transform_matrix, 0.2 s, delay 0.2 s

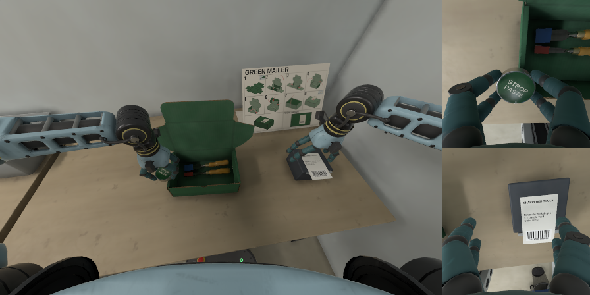R 425 -311 142, 7 0 -100, 0 -100 0, 112, tips 19 -66 131, 19 66 131, -19 66 131, -19 -66 131. L 370 193 118, 2 1 -100, 10 -100 -1, 40, tips 19 28 131, 19 -29 131, -19 -30 131, -19 29 131. Base. Head 0 52. Camera 128 0 565, 61 0 -79, 0 -100 0
right matrix: 0.998 0.000 0.070 0.425 0.000 -1.000 0.002 -0.311 0.070 -0.001 -0.998 0.142; gripper: 0.112; thumb: 0.019 -0.066 0.131; index: 0.019 0.066 0.131; middle: -0.019 0.066 0.131; ring: -0.019 -0.066 0.131
left matrix: 0.995 0.097 0.021 0.370 0.097 -0.995 0.012 0.193 0.022 -0.010 -1.000 0.118; gripper: 0.040; thumb: 0.019 0.028 0.131; index: 0.019 -0.029 0.131; middle: -0.019 -0.030 0.131; ring: -0.019 0.029 0.131
base: 0.000 0.000 0.000
head: -0.002 0.907

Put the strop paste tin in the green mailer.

right matrix: 0.998 0.000 0.069 0.425 0.000 -1.000 0.003 -0.312 0.069 -0.003 -0.998 0.142; ring: -0.019 -0.066 0.130
left matrix: 0.996 0.073 0.045 0.378 0.073 -0.997 0.004 0.088 0.046 -0.001 -0.999 0.103; gripper: 0.025; thumb: 0.019 0.019 0.129; index: 0.019 -0.014 0.127; middle: -0.019 -0.014 0.127; ring: -0.019 0.015 0.127
